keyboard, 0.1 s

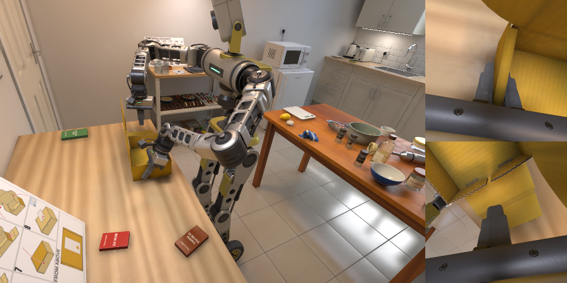R -283 496 921, -1 100 0, -99 -1 -13, 0. L -209 593 670, -47 86 -20, -40 0 92, 9. Base. Camera 1466, 5 53 85, 100 -10 0

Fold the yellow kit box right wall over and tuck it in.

R> a5 f1 w11 e7 L> x3
